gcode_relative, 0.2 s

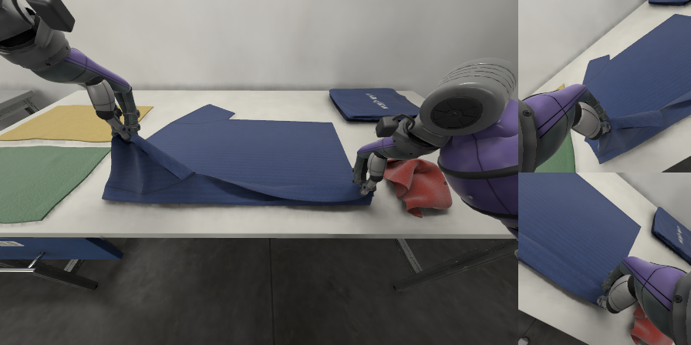R 451 -236 852, -33 2 -94, 94 -3 -33, 2, tips 17 41 123, 20 58 125, 4 58 124, -12 54 122. L 489 251 973, -21 1 -98, -98 3 21, 0, tips 15 -44 122, 18 -59 125, 5 -55 124, -12 -51 122. Base. Head 0 46. Camera 206 0 1159, 70 0 -72, 0 -100 0

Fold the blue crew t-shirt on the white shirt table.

T1 G91 G1 X-9.5 Y-0.3 Z0.1 A0.0 B0.0 C0.0 S0.0
T2 G91 G1 X-9.8 Y0.4 Z0.0
M100 (base) 10.0 0.9 0.0
